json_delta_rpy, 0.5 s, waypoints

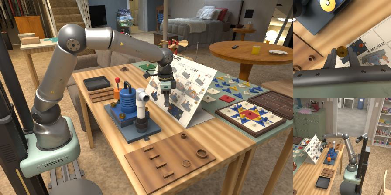R 557 -202 104, 7 -6 -100, 56 83 -1, 28. Base. Camera 105 -837 542, 42 78 -47, 88 -48 -1

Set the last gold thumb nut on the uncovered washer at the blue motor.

{"arm": {"position": {"x": -41.3, "y": 98.3, "z": 14.9}, "rotation": {"roll": -1.7, "pitch": -1.3, "yaw": -34.9}, "grip": 0.01}}
